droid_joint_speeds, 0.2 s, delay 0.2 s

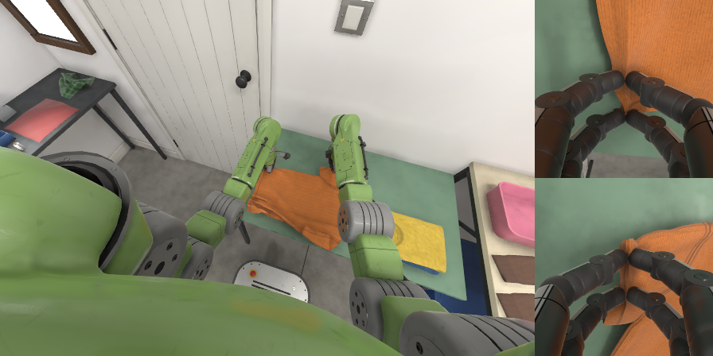R joints -13 15 50 29 134 109 -49, 616 -121 862, 11 -18 -98, -89 -46 -2, 0, tips 18 -4 148, 18 11 147, -18 9 147, -18 -6 147. L joints -4 1 43 54 39 -118 44, 548 163 822, 5 0 -100, -100 0 -5, 0, tips 18 8 147, 18 -7 148, -18 -6 148, -18 9 147. Torso joints 741. Base. Camera 97 20 1570, 46 15 -87, 30 -95 0

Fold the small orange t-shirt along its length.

[-0.14, -0.29, 0.37, 0.13, -0.40, 0.24, 0.03, 1.00, 0.000, 0.000, 0.000, 0.000, 0.000, 0.000, 0.000, 0.000, 0.000, 0.000, 0.000, 0.000, -0.01, -0.15, 0.17, 0.14, 0.06, -0.11, 0.07, 1.00, 0.000, 0.000, 0.000, 0.000, 0.000, 0.000, 0.000, 0.000, 0.000, 0.000, 0.000, 0.000, -0.001, 0.000, 0.000, 0.00]
